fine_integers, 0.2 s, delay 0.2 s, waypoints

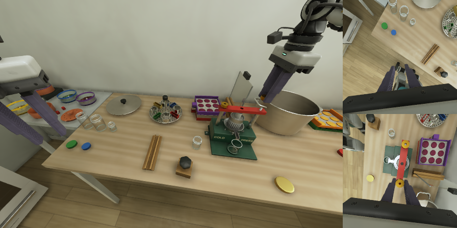R 534 -368 256, 0 0 -100, 99 -13 0, 29. L 333 301 277, 0 0 -100, 57 -82 0, 36. Base. Head 0 41. Camera 154 0 500, 75 0 -66, 0 -100 0
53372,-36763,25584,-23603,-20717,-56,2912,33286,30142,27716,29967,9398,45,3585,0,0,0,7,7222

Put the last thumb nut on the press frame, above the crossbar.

53383,-37080,25070,-23602,-20713,-62,2305,33257,30164,27718,29981,9397,34,3584,-1,-2,-1,-41,7220
